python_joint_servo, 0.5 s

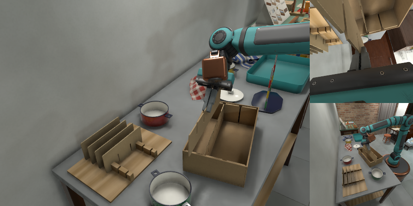R joints 9 2 101 45 89 -109, 659 64 190, -3 71 -70, -100 -6 -1, 2. Camera 425 699 650, 47 -70 -54, -85 -52 -7
arm.servo_j([0.157, 0.036, 1.770, 0.777, 1.546, -1.897])
arm.gripper.move(0.002)

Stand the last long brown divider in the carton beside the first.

arm.servo_j([0.273, -0.040, 1.876, 0.721, 1.643, -2.038])
arm.gripper.move(0.000)
